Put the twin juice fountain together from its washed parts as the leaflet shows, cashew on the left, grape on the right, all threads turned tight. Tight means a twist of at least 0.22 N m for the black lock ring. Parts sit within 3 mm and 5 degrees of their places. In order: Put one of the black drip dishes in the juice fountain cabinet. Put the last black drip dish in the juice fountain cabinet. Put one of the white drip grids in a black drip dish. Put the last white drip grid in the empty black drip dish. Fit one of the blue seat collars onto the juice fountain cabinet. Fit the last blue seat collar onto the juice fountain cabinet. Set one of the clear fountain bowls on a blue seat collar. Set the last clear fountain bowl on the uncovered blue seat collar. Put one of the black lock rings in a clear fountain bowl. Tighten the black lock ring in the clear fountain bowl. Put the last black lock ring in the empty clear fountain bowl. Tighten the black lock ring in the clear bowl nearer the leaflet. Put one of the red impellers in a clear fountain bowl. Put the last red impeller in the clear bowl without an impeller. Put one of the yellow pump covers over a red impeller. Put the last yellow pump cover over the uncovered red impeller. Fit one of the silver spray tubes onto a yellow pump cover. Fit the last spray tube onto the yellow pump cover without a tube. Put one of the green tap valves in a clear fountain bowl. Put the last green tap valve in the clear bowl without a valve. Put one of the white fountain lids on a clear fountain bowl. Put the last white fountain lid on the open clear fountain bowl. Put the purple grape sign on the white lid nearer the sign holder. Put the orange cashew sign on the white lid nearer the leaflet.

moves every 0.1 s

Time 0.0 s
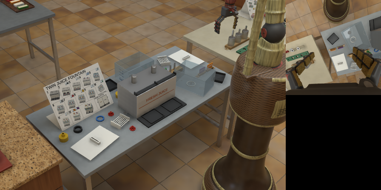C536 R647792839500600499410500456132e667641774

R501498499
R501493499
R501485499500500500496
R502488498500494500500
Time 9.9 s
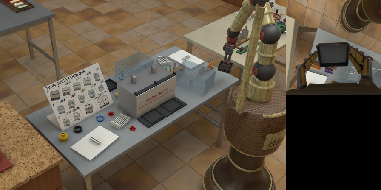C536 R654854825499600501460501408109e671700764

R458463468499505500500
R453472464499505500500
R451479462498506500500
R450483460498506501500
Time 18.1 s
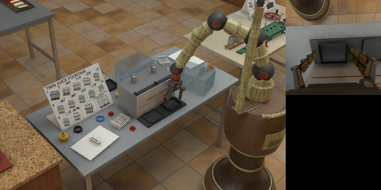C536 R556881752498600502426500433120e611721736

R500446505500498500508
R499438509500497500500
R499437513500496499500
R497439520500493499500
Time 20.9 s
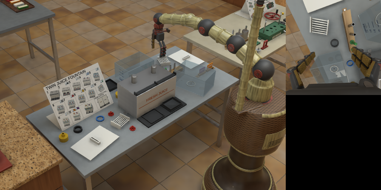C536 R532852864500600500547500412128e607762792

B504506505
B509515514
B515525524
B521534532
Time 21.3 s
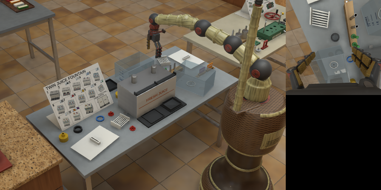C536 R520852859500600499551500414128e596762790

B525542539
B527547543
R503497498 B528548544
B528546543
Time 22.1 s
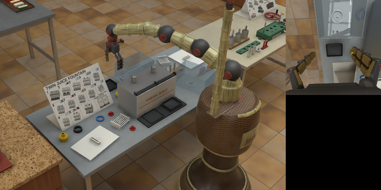C536 R450852818501600500568500427128e542760767

hold
R505497500
hold
R501499498
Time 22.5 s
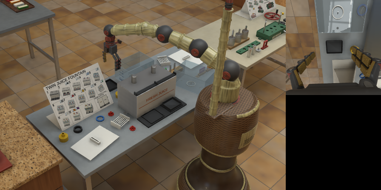C536 R448851816500600500569500428128e540760766

hold
hold
hold
hold
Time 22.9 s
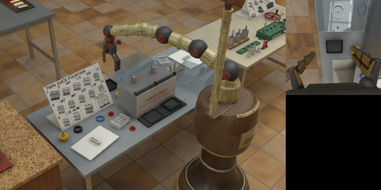C536 R448852816500600500569500428128e539761766

R502507498
R501520496
R500536494
R499543493500499501500
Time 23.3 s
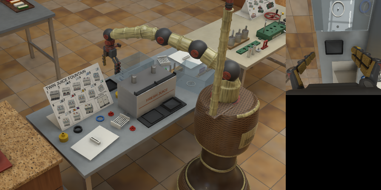C536 R447861814500600500569499428128e538766766

R500545493
R501538494
R502528497
R502518499
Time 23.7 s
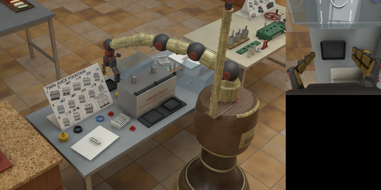C536 R447878812500600499570499428128e536775766

R502508500
hold
hold
R503497499
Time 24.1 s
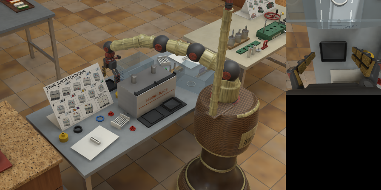C536 R447881812500600500570500428128e536777766

hold
hold
hold
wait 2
R502497498
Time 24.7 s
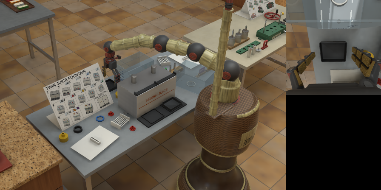C536 R447881812500600500570500428128e536776766

hold
hold
hold
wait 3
R502502500501501500500
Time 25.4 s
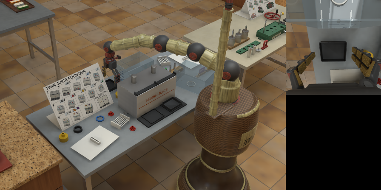C536 R447881812500600500570500428128e536776766

R502507500
R502513500500501500500
R502514500500501500500
R502511500
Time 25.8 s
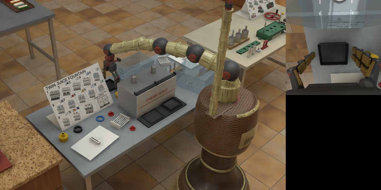C536 R447887812501600500568500427128e535781766

R502507499
R502502499
hold
hold
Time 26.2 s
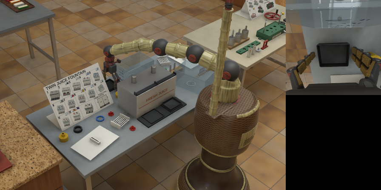C536 R446889812500600500568500427128e535783766

R503497499500500501474
hold
hold
hold
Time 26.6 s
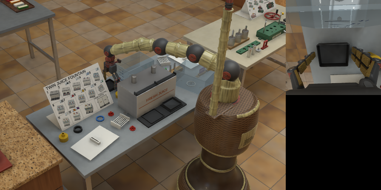C536 R447889812500600500568500427125e535782766

hold
R502498500
hold
hold
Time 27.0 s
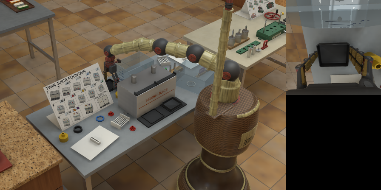C536 R446889812500600500568501427109e535782766

hold
hold
R503488499500500500490
R503476498500501500500
R505459495500503500500
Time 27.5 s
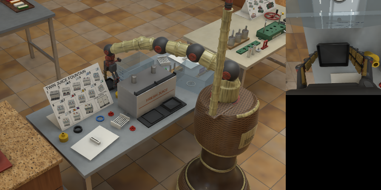C536 R447885812499600500568501427109e536778766

R511450490500505500500
R516446484500507500500
R521448477500510499500
R524451472499513499500
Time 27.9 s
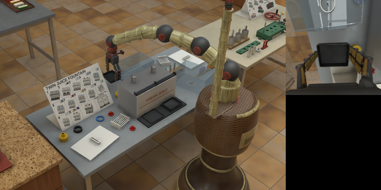C536 R452864806499600501560502420109e541753761

R526451470499515499500
R528451469499516499500
R529452468499516499500
R529452467499516499500
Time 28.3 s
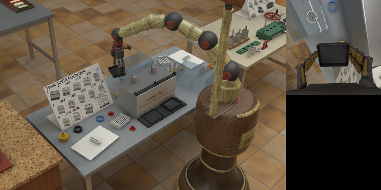C536 R464844793498600502539502408109e552729752

R529453466498516498500
R532458464498518498500
R535465461499519499500
R538474457499521499500
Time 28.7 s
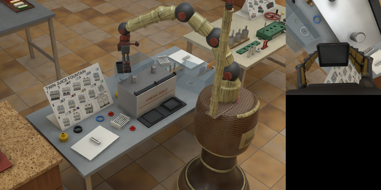C536 R477827778499600501514501401109e566711741

R540483454499522499500
R541491453499523499500
R541495452498524499500
R541497452498524499500
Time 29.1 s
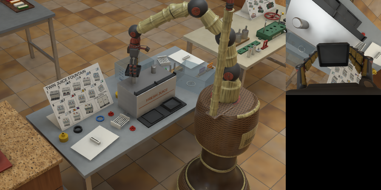C536 R494823758499600501480501402109e582700731

R542498452499524499500
R542498452499523499500
R542498452498523499500
R541503453498523499500
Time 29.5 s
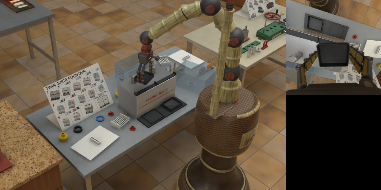C536 R511822737499600501447500415109e597693721

R540510454499523499500
R531526464499517499500
R519544478499510499500
R508557491498505499500
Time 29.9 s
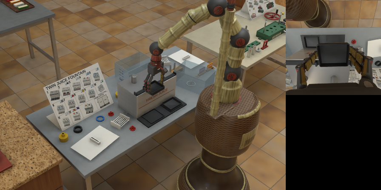C536 R524834722501600501427501431109e600693717

R502561498499502500500
R501560500
R502559499
R503554499
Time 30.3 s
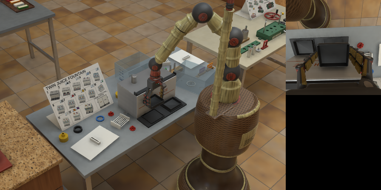C536 R524860722502600500426501433109e582704718

R502547499
R501534500
R501523500
R501511500
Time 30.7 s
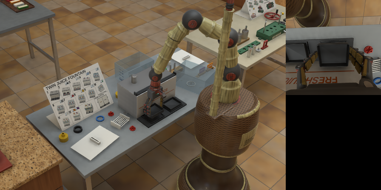C536 R525876722501600500426501433109e571713719

R501503500
hold
hold
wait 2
R500499500
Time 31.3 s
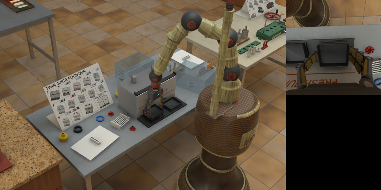C536 R524878722501600500426500433109e570714719

hold
hold
hold
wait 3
R501499500
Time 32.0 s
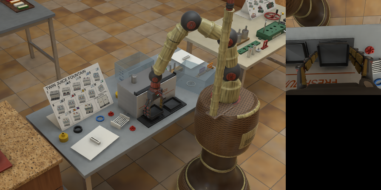C536 R524878722501600500426500433109e570714719

R501501501500500499500
R501503501500500498500
R501503500501500498500
R501503500501500498500
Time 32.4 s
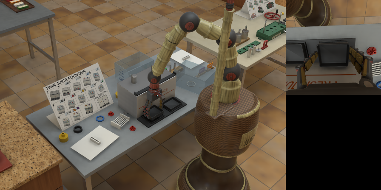C536 R524880722504600501426503433109e568716719

R502503500501500498500
R501503501
R501502500500500499500
R501502500
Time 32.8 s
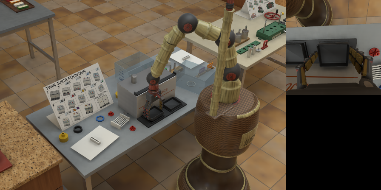C536 R524882722506600501426505433109e566718719

R501502500
R500502500
R499500500
R499499500500500502500
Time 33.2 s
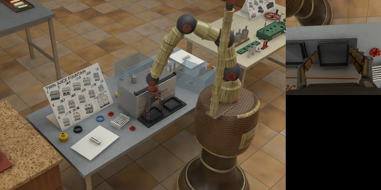C536 R524883722506600501426505433109e565719719

R500500500500500503500
R502501500501500504500
R502501500501500505500
R502502499
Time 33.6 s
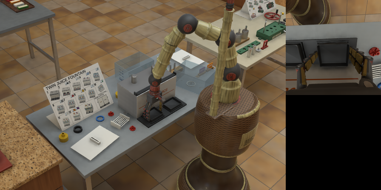C536 R524884722500600502426501433109e566719719

R503503500500500502500
R502503500
hold
hold
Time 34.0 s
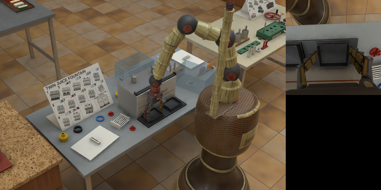C536 R524885722500600502426501433109e565719719

R501498500500500500500
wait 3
R501498500500500500511
hold
hold
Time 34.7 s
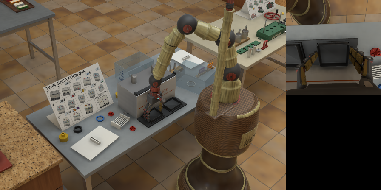C536 R524885722500600502426501433111e565719719

hold
hold
hold
hold
hold
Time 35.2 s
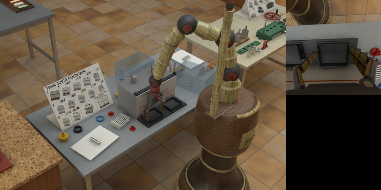C536 R524885722500600502426501433120e565719719

R502489500500500501500
R502477499
R501460499
R499448499500499500497
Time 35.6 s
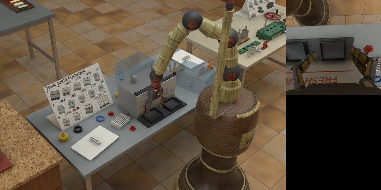C536 R524873722499600502426500433120e572713718

R490441497500498500500
R481440495500498500500
R473442492500497499500
R468446491499496499500
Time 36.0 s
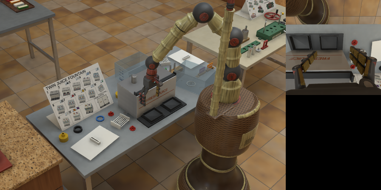C536 R515849719498600502429500430117e585701716

R462451489499495499500
R458457488499495499500
R451473486500494500500
R444490484500494500500
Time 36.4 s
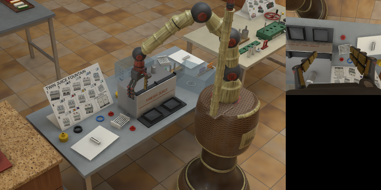C536 R495835714499600501435500424117e582700715

R441502483499493500500
R444509484499493500500
R462529489499495501500
R480549493
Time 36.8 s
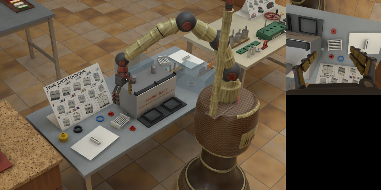C536 R475844708500600500441500419117e563712712

R493561497500499502500
R495560498500499502500
R498556499
R499547500
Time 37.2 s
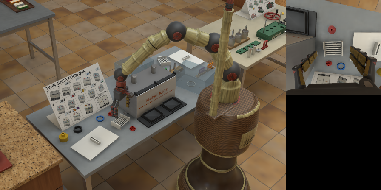C536 R472869707500600500442500418117e551726711

R501534500
R502522500
R502510500
hold
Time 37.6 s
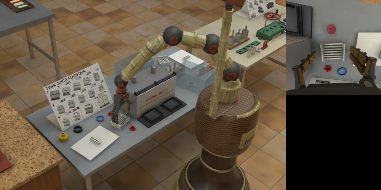C536 R472877707499600500442499418117e547732711

hold
hold
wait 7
R502497501
hold
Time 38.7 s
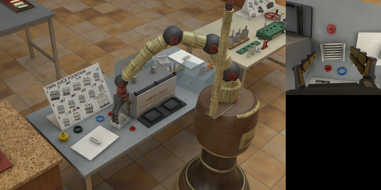C536 R472877707499600500442499418117e547732711

hold
hold
hold
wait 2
R500506501
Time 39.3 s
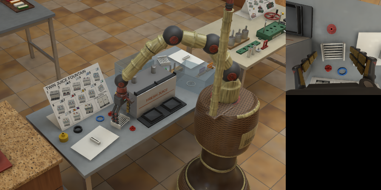C536 R472877708499600500442499418117e547732711

R499514502500500499500
R500518502
R500514501
R501507500
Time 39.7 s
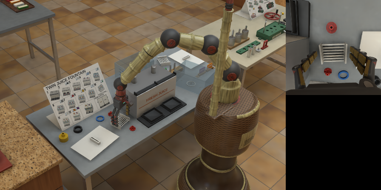C536 R471884708500600500442500418117e544737711

hold
hold
R502498499500500500476
hold
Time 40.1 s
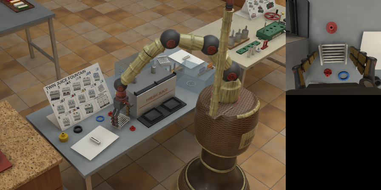C536 R472885708500600500442500418117e543738711

R501498500
hold
hold
hold
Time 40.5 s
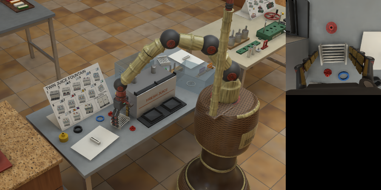C536 R472885708500600500442500418108e543738711

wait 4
R501498500500500500490
hold
hold
hold
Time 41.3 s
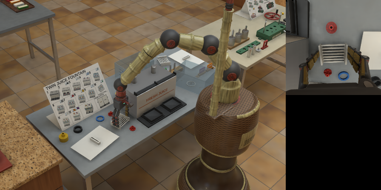C536 R472885708500600500442500418099e543738711

hold
hold
hold
R502489500
